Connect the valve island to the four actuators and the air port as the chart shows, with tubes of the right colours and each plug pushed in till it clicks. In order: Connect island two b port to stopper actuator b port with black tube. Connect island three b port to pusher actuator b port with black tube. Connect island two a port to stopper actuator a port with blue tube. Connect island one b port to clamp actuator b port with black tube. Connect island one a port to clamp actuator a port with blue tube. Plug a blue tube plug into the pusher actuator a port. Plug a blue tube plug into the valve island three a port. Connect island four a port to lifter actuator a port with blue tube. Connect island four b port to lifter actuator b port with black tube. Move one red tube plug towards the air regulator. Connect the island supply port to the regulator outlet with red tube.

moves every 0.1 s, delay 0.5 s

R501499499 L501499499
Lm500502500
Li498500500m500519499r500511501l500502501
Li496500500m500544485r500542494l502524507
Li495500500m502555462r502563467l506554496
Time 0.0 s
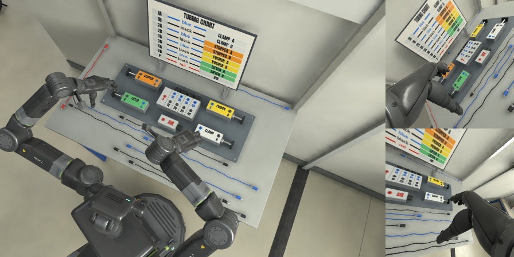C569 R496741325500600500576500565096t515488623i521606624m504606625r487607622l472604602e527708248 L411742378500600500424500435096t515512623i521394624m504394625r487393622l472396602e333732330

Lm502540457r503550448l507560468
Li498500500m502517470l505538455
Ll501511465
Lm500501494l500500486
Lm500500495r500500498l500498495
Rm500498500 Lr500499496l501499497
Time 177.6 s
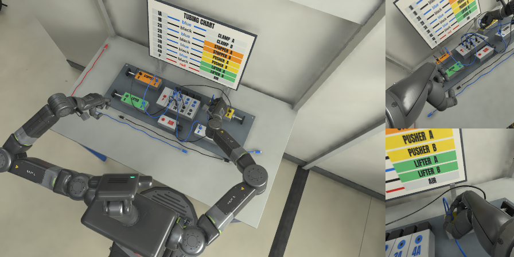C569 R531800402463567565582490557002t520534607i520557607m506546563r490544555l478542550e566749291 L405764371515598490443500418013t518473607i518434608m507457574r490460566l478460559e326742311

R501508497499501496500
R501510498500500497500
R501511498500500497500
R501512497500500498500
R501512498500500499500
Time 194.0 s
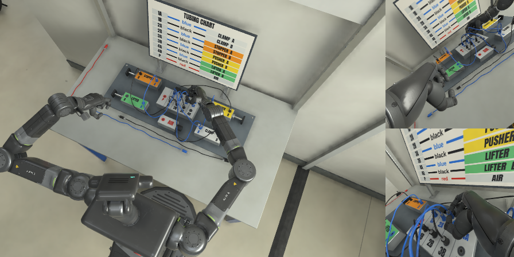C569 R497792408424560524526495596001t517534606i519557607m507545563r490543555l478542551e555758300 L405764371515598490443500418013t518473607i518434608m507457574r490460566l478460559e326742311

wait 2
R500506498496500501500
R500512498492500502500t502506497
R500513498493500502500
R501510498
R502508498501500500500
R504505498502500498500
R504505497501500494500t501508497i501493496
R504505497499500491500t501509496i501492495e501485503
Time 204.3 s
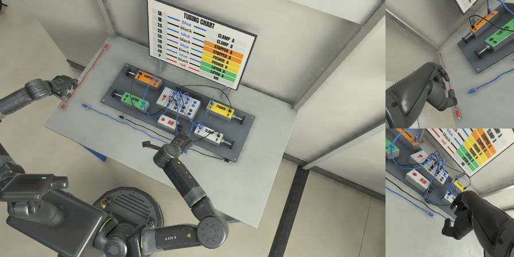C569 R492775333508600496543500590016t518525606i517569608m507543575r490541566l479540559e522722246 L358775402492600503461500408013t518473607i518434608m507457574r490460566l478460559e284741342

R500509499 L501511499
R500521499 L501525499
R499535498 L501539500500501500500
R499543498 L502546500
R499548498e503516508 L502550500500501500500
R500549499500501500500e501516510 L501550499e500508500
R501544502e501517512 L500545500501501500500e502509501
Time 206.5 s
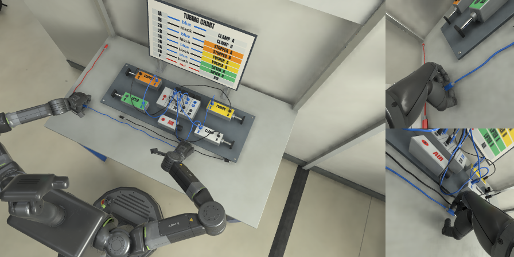C569 R493815336508600497543500590016t518525606i517569608m507543575r490541566l479540559e523738255 L360816403492600504458501409012t517473606i518434607m507457574r490460566l478460559e285751342

hold
Lt500499500i499498502
hold
Rt499500500
Ri500499501 Li499497502
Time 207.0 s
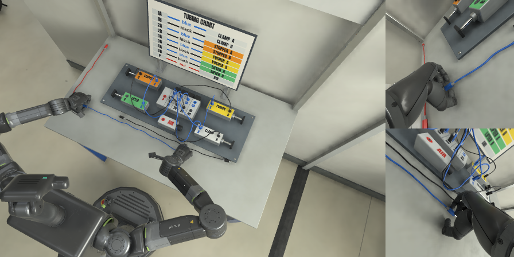C569 R492816332508600497543499590016t518525606i517569608m507543575r490541566l479540559e523739253 L360816403492600504458501409013t517473606i517434607m507457574r490460566l478460559e285751342

Rt500505500i500495501 Lt500495500i500504501
hold
Ri501495500 Li500505500
R499501498i500495500 Lt500498500i500505500
Rt500501500 Li500505501
Rt500502500i500496501 Lt500499500
Rt500503500i500496501 Lt500501500i500500499
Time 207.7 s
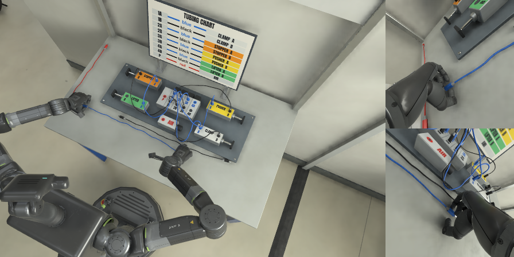C569 R492816332508600497543499590011t517529606i517565607m507543574r490541566l479540559e523739253 L360816403492600505458501409007t517469607i518436608m507457574r490460566l478460559e285751342

Rt500503500i500496501 Lt500499498i500502498m500500498r500499498l501500499
Rt500499500i500499500 Lt501498498m500500497r500500497l501500497
Rt501501499i501498499m500500498r500500499l500500499 Lt501497499i501503500m500500497r500500497
Rt501503498m500500497r500500497l500500497 Li500503500m500500497r500500497l500500498
Rt501504498i501497499m500500497l501500497 Lm500500497r500500497l500500498
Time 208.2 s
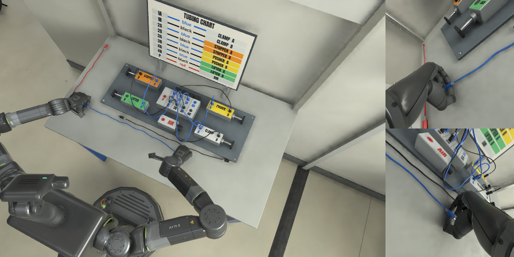C569 R492816332508600497543499590004t517532606i518560607m507543574r490541566l479540559e523739253 L360816403492600504458501409004t517467607i518441608m507457574r490460566l478460559e285751342

R500501499m500500497r500500497 Lt500497499i500503499m500500497r500500497l500500498
Rt500503499i500496499m500500497r500500497l501501498 Lm500500497r500500497l500499498
Rm500500497l500500498 Li501504499m500500497l500499498
Rm500500497r500500497l500500498
Rm500500497l500500498 Lm500499498r499499499l500499498
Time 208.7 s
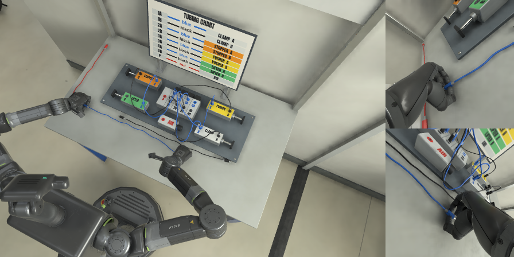C569 R492816332508600497543499590003t518533606i519559607m507543572r490541563l479540557e523739253 L360816403492600504458501409002t518466606i518442607m507457569r490460562l479460556e285752342

R500501499499500499500 L499500498500500502500
R500501499495500494500m500501498r500501498l500501499e496494515 L500500498501500508500
R500500499491500488500 L500500498503500514500r500499499
R500500500489500485500 L501500499505500518500
R500500500489500484500 L500500499505500519500
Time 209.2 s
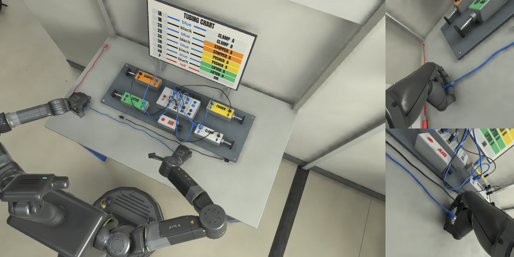C569 R491816332508600497543499590002t518534606i518558607m507543567r490540559l479540554e523739253 L360816403492600504458501409002t518466606i519442607m507456565r490460559l478459553e285752342

R500500500489499484500 L500500499505501519500
R500500499488499484500e483491536 L500500499505501519500
R499500499488499484500 L500500499505501520500
R500501499489499484500 L500500499505501520500
R500501499489498484500 L500500499505501520500e523502513
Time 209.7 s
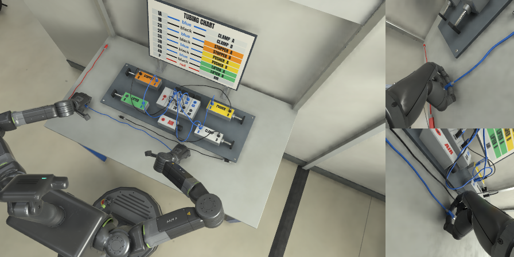C569 R492815332527595484544503590002t518534606i518558607m507544565r490541558l478541553e519736266 L359816403470595510459497409002t518466606i519442607m507456565r490458557l478459552e291752347

R500501499489498483500 L500501498505501519500
R499501499489499483500 L500501498506501518500
R499501499491499484500 L500501498506502517500
R500501499495499490500 L499501499504501512500
R500501499498499496500
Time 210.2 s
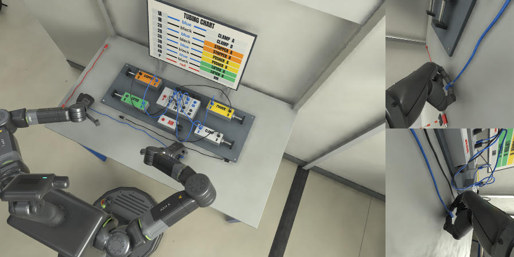C569 R493815332553579468543508590002t518534606i519558607m507544565r490541558l478541553e510733283 L358815403441578520458492409002t518466606i519442607m507456565r490458557l478459552e302754354

hold
hold
hold
hold
hold
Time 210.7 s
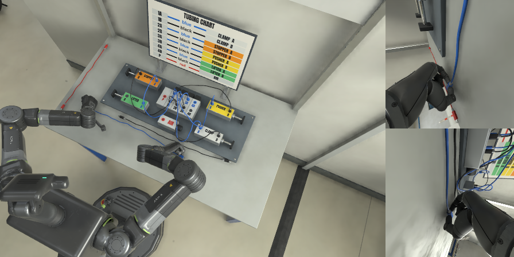C569 R493814332568562460543510590003t518534606i518558607m507544565r490541558l478541553e502734292 L358814404426561527459490409002t518466606i519442607m507456565r490458557l478459552e310756358

hold
Rt501509496i502492497 Lt501492496i501507497m500500501r500499501l501501501
Rt501513493i502489494r499501500 Lt502485492i502512493
Ri502488494 Lt503481488i503516490m500500499r500499500
R500501498t501514492i502487493 Lr500499498l500499499
Rt502515492 Lt502481489i503517490
Ri502487493 Lm500499499
Rt502515492i500487493
